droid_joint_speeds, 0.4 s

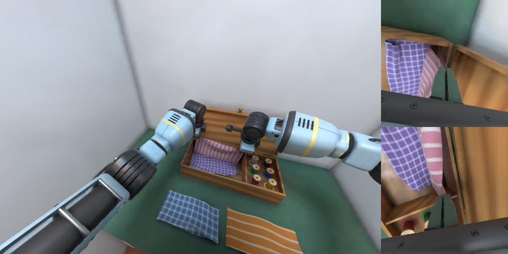R joints 100 43 -92 98 65 -79 -12, 562 -247 151, 32 -11 -94, 89 -31 34, 2. L joints 84 -15 -39 39 25 -83 107, 660 -41 153, 32 -11 -94, 89 -31 34, 2. Torso joints 476. Base. Head 0 38. Camera 152 0 609, 79 0 -62, 0 -100 0

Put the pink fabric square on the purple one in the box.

[-0.10, -0.01, -0.04, 0.01, -0.09, 0.07, 0.06, 1.00, -0.14, 0.09, -0.12, 0.20, 0.04, -0.01, 0.08, 0.98, 0.001, 0.000, 0.000, 0.000, 0.00, 0.00]
